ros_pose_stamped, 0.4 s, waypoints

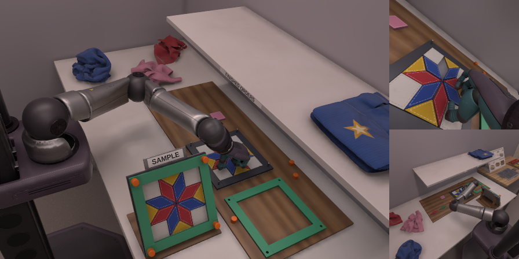R 583 -161 17, -1 3 -100, 100 -1 -1, 22, tips 17 20 108, 17 71 108, 6 45 65, -10 41 57, -22 41 52. Base. Camera 52 -810 851, 39 67 -64, 89 -45 7
pose: {position: {x: 0.5826, y: -0.1615, z: 0.0171}, orientation: {x: -0.709, y: -0.705, z: -0.007, w: 0.013}}
gripper: {position: 0.0225}
thumb: {thumb_x: 0.0169, thumb_y: 0.0204, thumb_z: 0.1076}
index: {index_x: 0.0170, index_y: 0.0711, index_z: 0.1083}
middle: {middle_x: 0.0064, middle_y: 0.0447, middle_z: 0.0649}
ring: {ring_x: -0.0095, ring_y: 0.0411, ring_z: 0.0573}
little: {little_x: -0.0216, little_y: 0.0412, little_z: 0.0518}
base: {forward: 0.0000, left: 0.0000, turn_left: 0.000}

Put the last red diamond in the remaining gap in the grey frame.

pose: {position: {x: 0.5829, y: -0.1617, z: 0.0205}, orientation: {x: -0.709, y: -0.705, z: -0.007, w: 0.013}}
gripper: {position: 0.0229}
thumb: {thumb_x: 0.0171, thumb_y: 0.0199, thumb_z: 0.1078}
index: {index_x: 0.0169, index_y: 0.0716, index_z: 0.1084}
middle: {middle_x: 0.0064, middle_y: 0.0437, middle_z: 0.0683}
ring: {ring_x: -0.0095, ring_y: 0.0411, ring_z: 0.0607}
little: {little_x: -0.0218, little_y: 0.0404, little_z: 0.0552}
